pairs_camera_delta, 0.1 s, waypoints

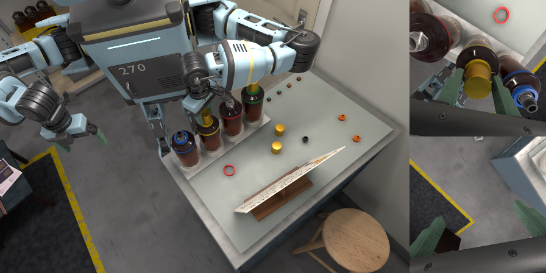R -367 26 777, 14 51 85, 98 -18 -5, 110. L 1 -69 839, 14 51 85, -60 72 -34, 45. Base. Camera 910, -14 -51 -85

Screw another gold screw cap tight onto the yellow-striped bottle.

R: position x=+0 y=+0 z=+0 rotation rx=-0.1 ry=+0.1 rz=-0.1 | L: position x=+0 y=+0 z=+0 rotation rx=-3.8 ry=-14.2 rz=-23.8 | base forward=+0 left=+0 turn_left=+0.0
